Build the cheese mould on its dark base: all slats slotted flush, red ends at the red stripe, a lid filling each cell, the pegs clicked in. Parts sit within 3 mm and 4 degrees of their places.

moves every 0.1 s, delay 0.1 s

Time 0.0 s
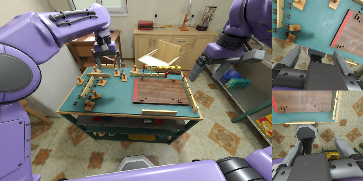C548 R569564320500600500599500512094e623545266 L464578359500600500599500512094e443525277 E494548

hold
L499500499
L498502495499497500500
L495505489497493499500e489495496
L492509479495489499500e480492492
L490512469493485498500e470490488
L491514458492482499500e463488483
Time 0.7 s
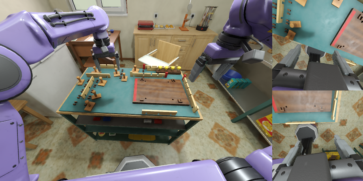C548 R569564320500600500599500512094e623545266 L462580355501600497598500519094e441523276 E494548

L495513449492480499500e457487478
L499512440493481501500e452488474
L504508434495482501500e449490470
L507505430498484502500e448493467
L508502430501486503500e450497466
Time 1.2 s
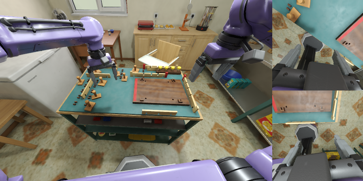C548 R569564320500600500599500512094e623545266 L461584334503599489590502543094e425519267 E494548

L508500433504488503500e453500467
L507499440506490503500e458503469
L506499449508492502500e464505473
L504499460507494502500e472506478
L503500472506496501500e480505485
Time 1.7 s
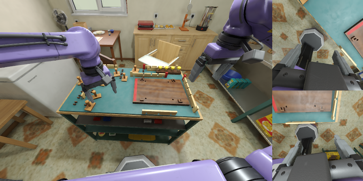C548 R569564320500600500599500512094e623545267 L465585310500600497582501557094e405519253 E494548

L501500483
hold
L500500497
hold
hold
hold
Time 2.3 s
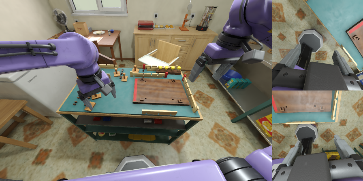C548 R569564320500600500599500512094e623545266 L465585305500600500581500558094e402519250 E494548

B500500505
B500500514
B500500525
B500500535
R498499500 L498500500 B500500544
B500500552
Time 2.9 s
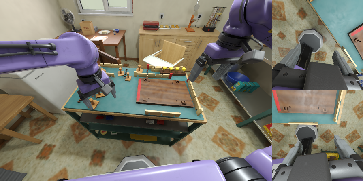C548 R569564320500600500599500512094e623545266 L465585305500600500581500558094e402519250 E494548

B500500559
R499500500 L499500499 B500500566
B500500572
B500500577
R499500500 B500500581
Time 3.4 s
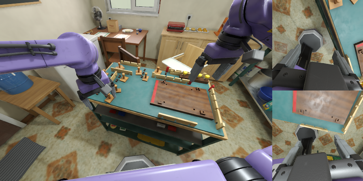C548 R569564320500600500599500512094e621545270 L465585305500600500581500558094e401520247 E494548

R499500500 B500500584
B500500586
B500500587
B500500586
B500500584
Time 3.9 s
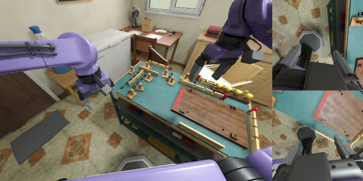C548 R569564320500600500599500512094e621545270 L465585305500600500581500558094e401520247 E494548

B500500581
B500500578
B500500573
B500500566
B500500559
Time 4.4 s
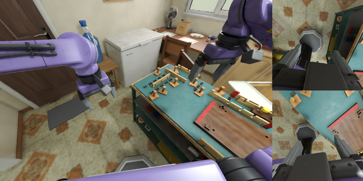C548 R569564320500600500599500512094e623545267 L465585305500600500581500558094e402520250 E494548

B500500551
B500500543
B500500534
R501500499 B500500525
L501500500 B500500515
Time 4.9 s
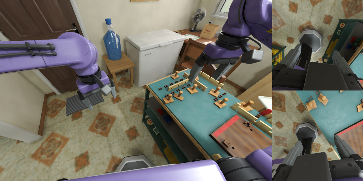C548 R569564320500600500599500512094e623545268 L465585305500600500581500558094e402520249 E494548

R502500499 B501500505
B509500500
L501500501 B521500499
B534500499
L499502506 B546500499
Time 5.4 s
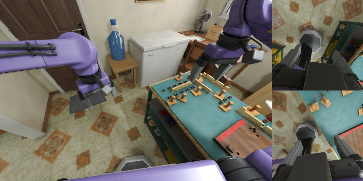C547 R569564320500600501599500512094e623545270 L465584306500600501581500558094e402520254 E494548

B556500499
B563500499
B566500499
B567500499
B564500499
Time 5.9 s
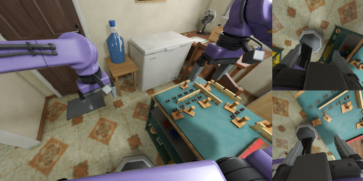C548 R569564320500600500599500512094e623545267 L465585305500600500581500558094e402519250 E494548

B560500499
B552500499
B542500499
B530500499
B517500499
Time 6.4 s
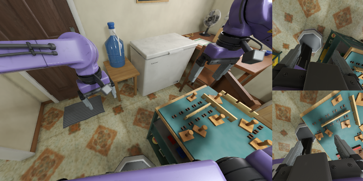C548 R569564320500600500599500512094e623545265 L465585305500600500581500558094e403519249 E494548

B505500495
B499500483
L501498497 B499500465
R502500499 B500500447
B500500437
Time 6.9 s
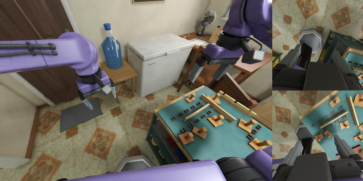C548 R569564320500600500599500512094e625545265 L465585306500600500581500558094e404519253 E494548

R502501501 L502501502 B500500434
R501499498 B500500439
B500500450
R499499499 B500500466
R498500501 B500500485
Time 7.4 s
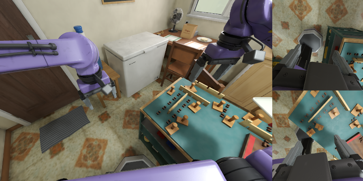C548 R569564320500600500599500512094e623545266 L465585306500600500581500558094e402519251 E494548

R497500502 L498500500
hold
hold
hold
L500500500
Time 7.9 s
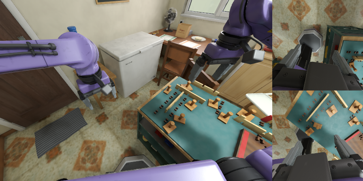C548 R569564320500600500599500512094e623545267 L465585305500600500581500558094e403519250 E494548

hold
R500500500
hold
hold
hold
E498500
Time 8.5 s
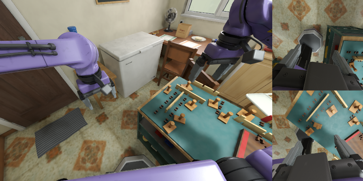C548 R569564320500600500599500512094e623545266 L465585305500600500581500558094e403519250 E494548

E482501
E453503
E418506
E389508
E372509
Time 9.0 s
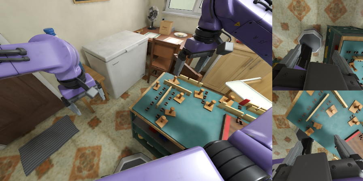C549 R543564335500600500593500538094e609545297 L446584293500600500563500577094e401519224 E479550

E373509
E391507
E424505
hold
hold
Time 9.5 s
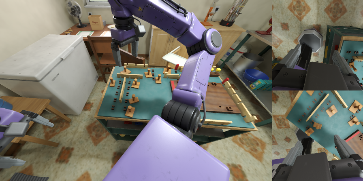C551 R487563342500600500563500578094e563544341 L423584259500600500518500598094e416518176 E450551

hold
hold
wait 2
R500501502500500500460
R503509514500497500460
R505518529500494500460
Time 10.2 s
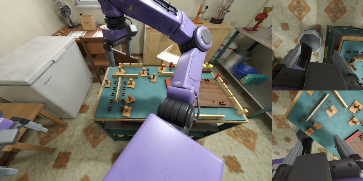C551 R483563341500600500560500580067e559544343 L422584256500600500514500599094e418518173 E448552

R508528545500491500472
R510533554500489500500
R511536559500488500500
R511537560500487500500
R511538560501487500500
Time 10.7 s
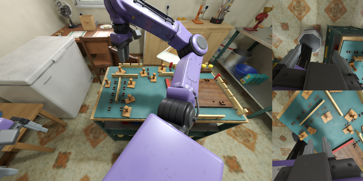C551 R486572356500600499551501586026e561553346 L422584256500600500514500599094e418518172 E448552

R511538560501487500500
R511538561501488500500
R512538561501488500500
R512538561501488500500e493514506
R511537561501487500500e491514506
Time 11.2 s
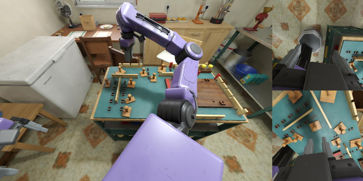C551 R489587380500600499536501593026e561561348 L422584256500600500514500599094e418518173 E448552

R511537561501487500500
R511538561501487500500
R511538561501487500500
R511538561501487500500
R510537561501487500500
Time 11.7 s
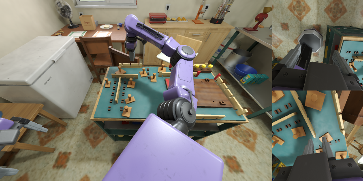C551 R493601403500600499520501598026e556565351 L422584256500600500514500599094e418518173 E448552

R510536559502488500500
R509533554502489500500
R507528546502491500500
R505519532502493500500
hold
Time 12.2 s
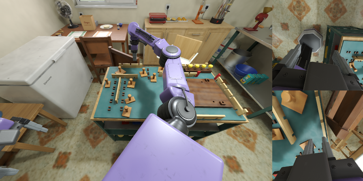C551 R497615425500600499504501600026e541566354 L422584256500600500514500599094e418518172 E448552

hold
hold
hold
hold
hold
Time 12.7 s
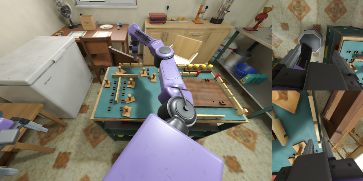C551 R498618429500600500501500600026e535567354 L422584256500600500514500599094e418518173 E448552

hold
R498519500
R496537500500501500500
R496548501
R497547501
R499535501
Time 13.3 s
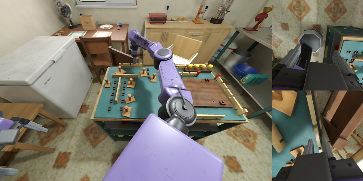C551 R496627429501600500501500600026e535570355 L422584256500600500514500599094e418518173 E448552

R500523499
hold
hold
hold
R500501500500500500474
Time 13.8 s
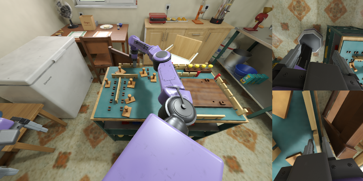C551 R496635429500600500501500600026e535573355 L422584256500600500514500599094e418518173 E448552

hold
hold
hold
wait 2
R500482500
R501464498500499500500e505489500
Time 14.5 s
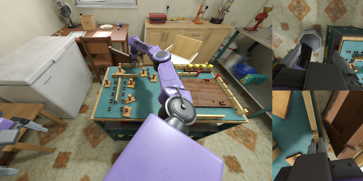C551 R496635429501600500501500600009e535573355 L422584256500600500514500599094e418518173 E448552

R505447490500496501500e522484499
R510441478500492500500e539484495
R517447463500486500500
R523456450499481500500
R528468441499478500500
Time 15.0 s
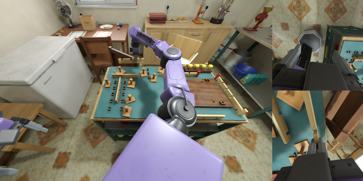C551 R500615421500600501490499599009e550568353 L422584256500600500514500599094e418518173 E448552

R530476436499476500500
R531484433499475500500
R531488432499474500500
R531493431499474500500
R531495432499474499500
